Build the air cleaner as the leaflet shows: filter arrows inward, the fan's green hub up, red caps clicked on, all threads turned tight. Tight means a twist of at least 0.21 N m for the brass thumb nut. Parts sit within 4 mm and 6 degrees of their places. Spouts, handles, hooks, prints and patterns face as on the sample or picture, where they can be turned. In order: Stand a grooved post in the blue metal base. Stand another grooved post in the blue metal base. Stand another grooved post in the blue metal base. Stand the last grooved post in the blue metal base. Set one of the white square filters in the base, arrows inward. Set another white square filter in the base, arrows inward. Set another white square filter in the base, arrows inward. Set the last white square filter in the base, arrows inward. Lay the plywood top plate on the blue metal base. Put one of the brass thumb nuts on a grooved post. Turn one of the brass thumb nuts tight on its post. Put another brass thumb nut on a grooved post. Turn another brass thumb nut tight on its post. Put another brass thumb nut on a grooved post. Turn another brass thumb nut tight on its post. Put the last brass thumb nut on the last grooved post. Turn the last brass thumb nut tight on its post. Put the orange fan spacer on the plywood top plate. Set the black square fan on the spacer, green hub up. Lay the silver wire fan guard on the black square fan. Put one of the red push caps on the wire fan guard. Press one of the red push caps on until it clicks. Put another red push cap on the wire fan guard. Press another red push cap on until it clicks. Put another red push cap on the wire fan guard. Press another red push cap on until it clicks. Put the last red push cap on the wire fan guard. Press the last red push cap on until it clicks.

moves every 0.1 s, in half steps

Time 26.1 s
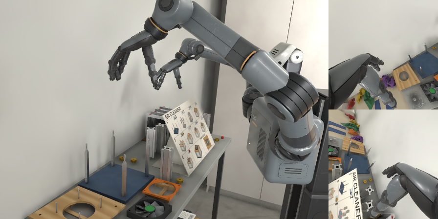C517 R512585613500600500406500467096t517487622i529606623m506607625r482607621e619562637 L481545464500600500594500465096t517513622i529394623m506407624r483401622e572542417

Lm500537456r503549447
Lm500514472r501524454
Lm500503491
Lm500501495
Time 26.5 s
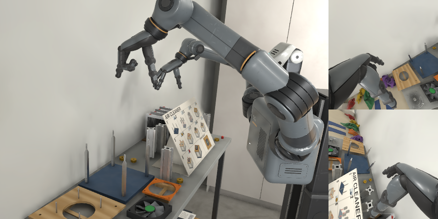C517 R512585613500600500406500467096t517487622i529606623m506607625r482607621e619562637 L481545464500600500594500465071t517513622i529395624m506456579r487460569e572542417

Lt500499500i500504501r500500498
L505510512500498500500t500493502i499512502r500500499
L508524525t500488502i498516501e508496497
L513540543500496498500t500486501i499514500
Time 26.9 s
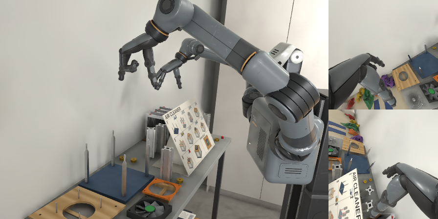C517 R512585613500600500406500467096t517487622i529606623m506607625r482607621e619562637 L482548466500600500594500466061t517508623i528406625m506456575r487460567e573542417

L521550559500494500500i499511500
L524560568500494500500t500494500i499505500
L526566572500494500500i499506500
L526568572500494500500t500498498i500505500
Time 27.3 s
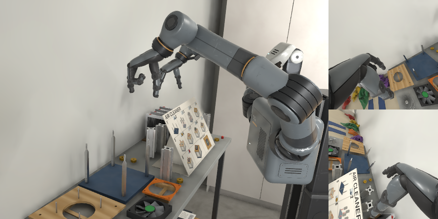C517 R512585613500600500406500467096t517487622i529606623m506607625r482607621e619562637 L486558478500600500595500470044t517497625i527416625m506456575r487460567e573543416

L526566572500494500500t500492499e495494508
L526566572500494500500t500495500i500506500m500500499r500500499e489490515
L526566574502494500500t499500500i500501500e484490519
L524568574502494498500t500497500i500499500
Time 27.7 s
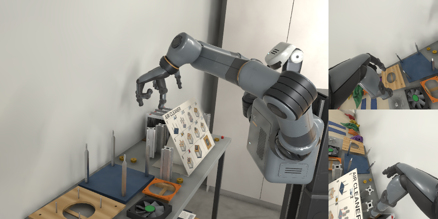C517 R512585613500600500406500467096t517487622i529606623m506607625r482607621e619561637 L492575496500600500597500475037t517492624i526422625m506456575r487460566e571541418

L526568574500494500500
L526568572500494500500m500500501
L526566574502494500500t500496500i500505500m500501500
L526566574502494500500t501486499i499515498m500500497r500500498e468488551
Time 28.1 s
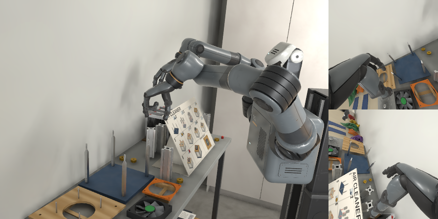C517 R512585613500600500406500467096t517487622i529606623m506607625r482607621e619561637 L498590513500600500598500480034t517489623i526421625m506456575r487460566e564540426

L526566574500494500500t500499500i500499500m500501500r500500501e468488557
L524566574500494500500m500500501r500500501e465492561
L526566572502492500500
L526566572502492500500
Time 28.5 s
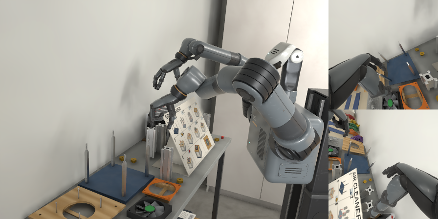C517 R512585614500600500406500467096t517487622i529606623m506607625r482607621e619561637 L503604529500600500599500485031t517486623i526421625m506457575r487460567e557538439

L526566572500494500500
L526566572500494500500e468508581
L526566574502494500500e473512584
L524562570502494500500e476518580
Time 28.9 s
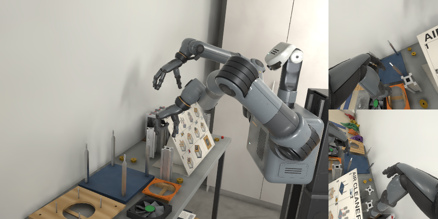C517 R512585613500600500406500467096t517487622i529606623m506607625r482607621e619562637 L509619545501600500599499490033t517487623i527420625m506456575r487460567e549540457

L521558561500494500500e480522574
L515550539e484520551
L507540515e488516525
L502524502e493508509
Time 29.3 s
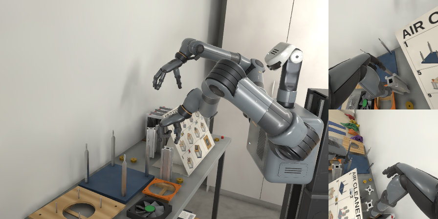C517 R512585614500600500406500467096t517487622i529606623m506607625r482607621e619562637 L512630554501600499600499493033t517487623i527420625m506456575r487460567e546544469

hold
hold
hold
L498516500
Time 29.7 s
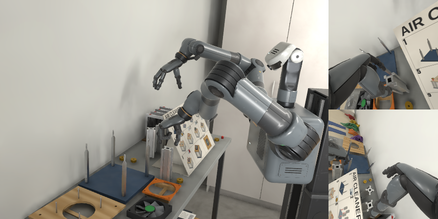C517 R512585613500600500406500467096t517487622i529606623m506607625r482607621e619561637 L512631554501600500600499493033t517487623i527420625m506456575r487460567e545544469

L498532498
L500538498
L500536500
L500534500502500500500
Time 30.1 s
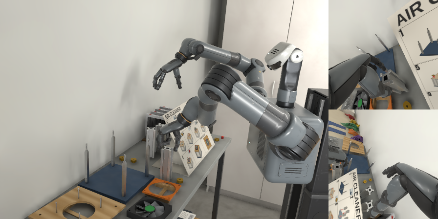C517 R512585613500600500406500467096t517487622i529606623m506607625r482607621e619561637 L512639554501600499600499493033t517487623i527420625m506456575r487460567e543548471

L500528500
L502516500
hold
hold
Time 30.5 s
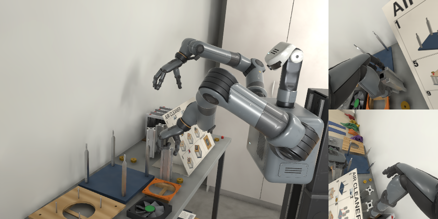C517 R512585613500600500406500467096t517487622i529606623m506607625r482607621e619561637 L512643554501600500600499492033t517487623i527420625m506456575r487460567e542550472

hold
Lt500494500i500505500
hold
Li500505500
Lt500496500i500505500
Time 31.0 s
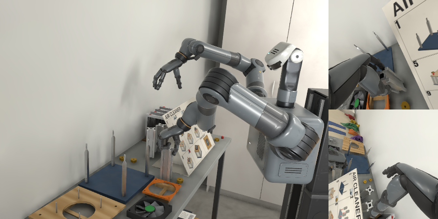C517 R512585613500600500406500467096t517487622i529606623m506607625r482607621e619561637 L512643554501600500600499492026t517482624i526424625m506456575r487460567e542550472

Lt500497500i500505500
Lt500497500i500505500
Lt500496500i500505500
Lt500496500i500505500
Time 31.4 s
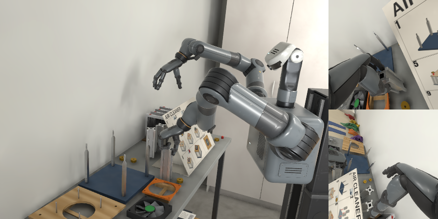C517 R512585613500600500406500467096t517487622i529606623m506607625r482607621e619561637 L512643554501600500600499492018t517478624i526431625m506456575r487460567e542550472

Lt500496500i500505500
Lt500496500i500505500
Lt500496500i500501500
Lt499500500i500502500
Lt500493498i499509497m500500499r500500499
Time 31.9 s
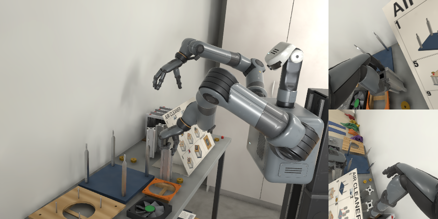C517 R512585613500600500406500467096t517487622i529606623m506607625r482607621e619561637 L512642554501600500600499492014t517475624i525434625m506456575r487460567e542550472

Lt501485496i499517494m500500497r500500497
Lt502479494i498521492
Lm500500497r500500497
Lm500500497r500500497
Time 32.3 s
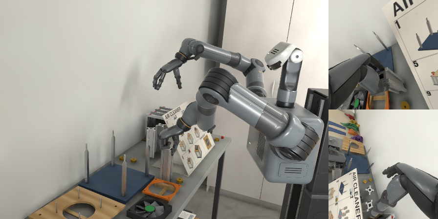C517 R512585614500600500406500467096t517487622i529606623m506607625r482607621e619561637 L512643554501600500600499492011t515474623i525436625m506456572r487460564e542550472

Lt504480495m500500497r500500497
Lm500500497r500500497
hold
L500500500t505480494m500500497r500500497
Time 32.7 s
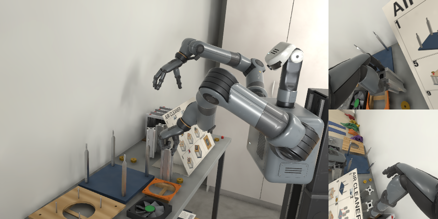C517 R512585613500600500406500467096t517487622i529606623m506607625r482607621e619561637 L512643554501600500600499492011t515473623i525436625m506456569r487460560e542550472

L500490500
L498472500e512482495
L496446500500502500500i498520492m500500497r500499498e519470488
R502498500 L494422498
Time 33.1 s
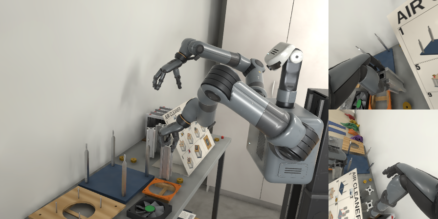C517 R512585614500600500406500467096t517487622i529606623m506607625r482607621e619562637 L511637554501600500600499492011t516473623i525436625m506456566r487459558e544547470

L492408499
L490400499500502500500m500499499r500498499
L488398499500504500500e524468478
L486398499e527468482
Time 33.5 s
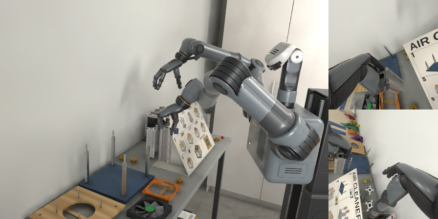C517 R512585614500600500406500467096t517487622i529606623m506607625r482607621e619562637 L509616554501600500600499490011t516473623i525436625m506456564r486457556e549540464

L488398499498502500500e523474486
L488398499498502500500e521478488
L482404497500504500500e515484491
L468418497500506500500e507492491
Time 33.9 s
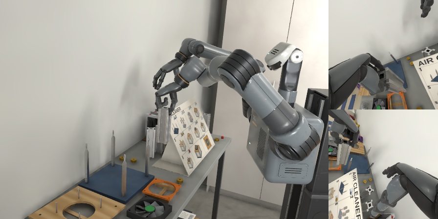C517 R512585614500600500406500467096t517487622i529606623m506607625r482607621e619562637 L506595553501600500599499488011t516473623i525436625m506455564r486457556e553535462

L449446494500510502500t505480494e496506494
L431484493500514500500e482520495
L435510493500514500500e478524498
L457522495e484518497
